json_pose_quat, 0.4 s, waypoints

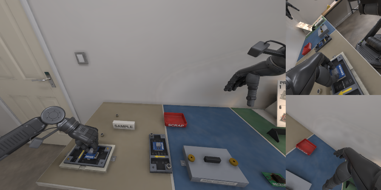R 534 -326 310, 0 0 -100, 100 0 0, 96, tips 15 -12 123, 21 106 124, 4 106 125, -13 107 122, -28 104 102. L 415 280 57, 0 0 -100, -2 100 0, 7, tips 15 -30 124, 15 -60 125, 7 -45 63, -11 -43 56, -22 -42 51. Base. Camera 166 9 499, 87 9 -48, 10 -100 -1
{"right": {"position": [0.534, -0.326, 0.310], "rotation": [0.001, -0.707, -0.707, 0.001], "gripper": 0.096, "thumb": [0.015, -0.012, 0.123], "index": [0.021, 0.106, 0.124], "middle": [0.004, 0.106, 0.125], "ring": [-0.013, 0.107, 0.122], "little": [-0.028, 0.104, 0.102]}, "left": {"position": [0.415, 0.280, 0.057], "rotation": [0.001, -0.012, 1.000, -0.002], "gripper": 0.007, "thumb": [0.015, -0.030, 0.124], "index": [0.015, -0.060, 0.125], "middle": [0.007, -0.045, 0.063], "ring": [-0.011, -0.043, 0.056], "little": [-0.022, -0.042, 0.051]}, "base": [0.000, 0.000, 0.000]}

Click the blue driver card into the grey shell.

{"right": {"position": [0.535, -0.326, 0.310], "rotation": [0.001, -0.707, -0.707, 0.000]}, "left": {"position": [0.416, 0.279, 0.044], "rotation": [0.000, -0.011, 1.000, 0.003], "gripper": 0.000, "thumb": [0.016, -0.040, 0.121], "index": [0.017, -0.050, 0.122], "ring": [-0.010, -0.043, 0.056], "little": [-0.021, -0.041, 0.052]}}
